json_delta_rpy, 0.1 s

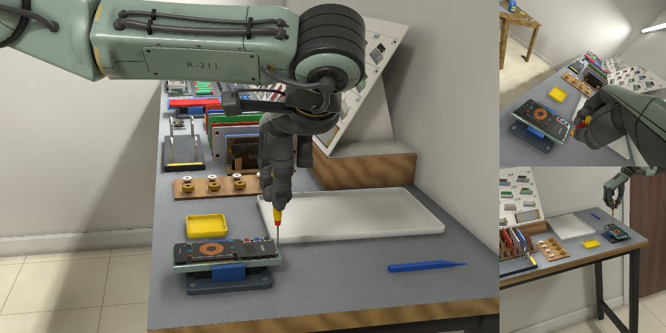R 621 -250 140, 4 9 -100, 41 91 10, 1, tips 21 45 149, 32 67 150, 8 63 149, -14 51 69. Base. Camera 245 -787 425, 49 80 -35, 85 -52 0

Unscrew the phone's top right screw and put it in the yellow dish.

{"arm": {"position": {"x": -0.4, "y": 0.0, "z": 0.5}, "rotation": {"roll": -0.2, "pitch": -0.1, "yaw": -4.1}, "grip": 0.00, "thumb": {"thumb_x": 1.2, "thumb_y": 0.7, "thumb_z": -0.4}}}
